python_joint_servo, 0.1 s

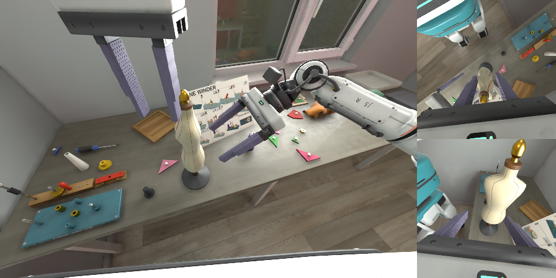R joints 68 50 -62 108 -64 69 -49, 410 -51 1041, -12 76 -64, 99 16 0, 110. L joints 125 26 -87 99 -55 102 -117, 362 74 1192, 1 -1 -100, 25 97 -1, 54. Torso joints 386. Base. Camera 148 -5 1352, 66 -4 -75, -6 -100 0
right.servo_j([1.183, 0.871, -1.084, 1.879, -1.121, 1.206, -0.853])
right.gripper.move(0.110)
left.servo_j([2.184, 0.447, -1.513, 1.728, -0.966, 1.774, -2.035])
left.gripper.move(0.054)
torso.move(0.386)
base.move(0.000, 0.000, 0.000)

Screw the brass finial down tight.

right.servo_j([1.200, 0.952, -1.045, 1.983, -1.071, 1.222, -0.802])
right.gripper.move(0.126)
left.servo_j([2.195, 0.523, -1.496, 1.821, -0.931, 1.781, -2.006])
left.gripper.move(0.083)
